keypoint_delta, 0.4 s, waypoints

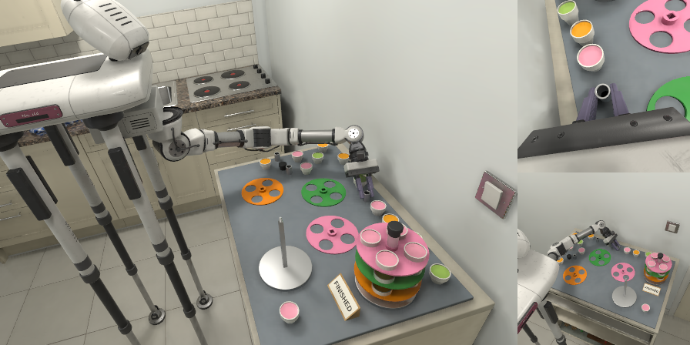R 304 771 889, 7 71 -70, -100 0 -10, 24. Base. Camera 808, -7 58 81, 99 11 0

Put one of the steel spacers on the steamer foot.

R489435488472500497520500502 B500500500
